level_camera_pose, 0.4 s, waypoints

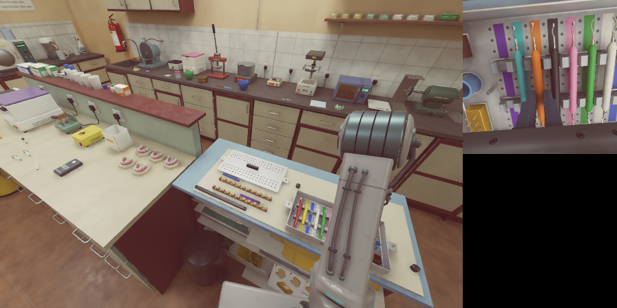R 457 676 368, 0 100 0, -88 0 47, 10. Base. Camera 724, 0 64 77, 100 0 0
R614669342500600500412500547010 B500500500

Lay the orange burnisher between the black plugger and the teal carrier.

R614671342500600500412500547000
